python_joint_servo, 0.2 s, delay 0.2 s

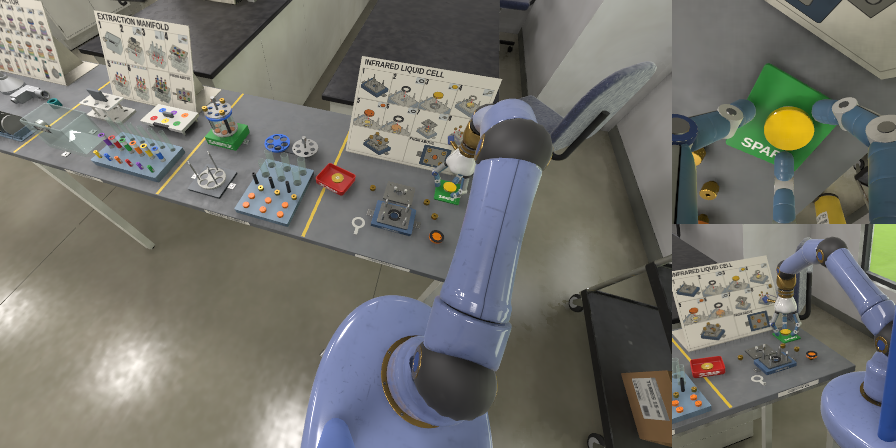R joints 7 54 -6 69 6 58 84, 635 -97 23, -1 1 -100, -13 -99 -1, 52, tips 0 -34 147, 29 17 147, -29 17 147. Torso joints 528. Base. Camera 8 164 702, 52 10 -85, 18 -98 0
arm.servo_j([0.119, 0.949, -0.097, 1.196, 0.107, 1.013, 1.467])
arm.gripper.move(0.052)
arm.move_thumb(0.000, -0.034, 0.147)
arm.move_index(0.029, 0.017, 0.147)
arm.move_middle(-0.029, 0.017, 0.147)
torso.move(0.528)
base.move(0.000, 0.000, 0.000)

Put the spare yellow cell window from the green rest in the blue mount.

arm.gripper.move(0.038)
arm.move_thumb(0.000, -0.026, 0.147)
arm.move_index(0.023, 0.013, 0.147)
arm.move_middle(-0.023, 0.013, 0.147)
